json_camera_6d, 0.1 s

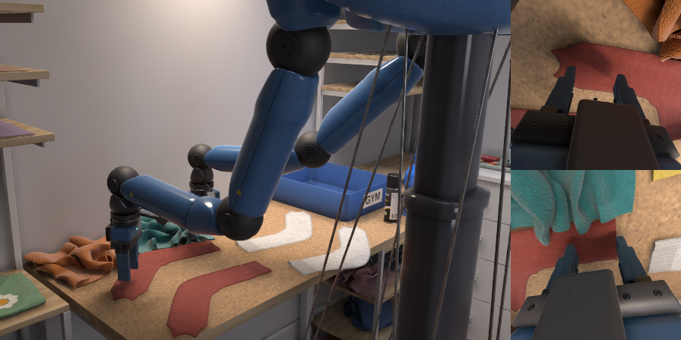R -154 180 1524, -1 97 25, 84 -12 52, 56. L -310 244 1282, -1 97 26, 7 -25 97, 56. Base. Camera 615, 1 -97 -26
{"right": {"position": [-0.154, 0.180, 1.524], "rotation": [-0.536, -0.219, 0.815, 0.844, -0.125, 0.521], "gripper": 0.056}, "left": {"position": [-0.310, 0.244, 1.282], "rotation": [-0.998, -0.030, 0.059, 0.065, -0.254, 0.965], "gripper": 0.056}, "base": [0.000, 0.000, 0.000]}

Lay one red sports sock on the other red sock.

{"right": {"position": [-0.154, 0.197, 1.521], "rotation": [-0.528, -0.228, 0.818, 0.849, -0.122, 0.514], "gripper": 0.056}, "left": {"position": [-0.307, 0.260, 1.277], "rotation": [-0.998, -0.032, 0.058, 0.065, -0.255, 0.965], "gripper": 0.056}, "base": [0.000, 0.000, 0.000]}
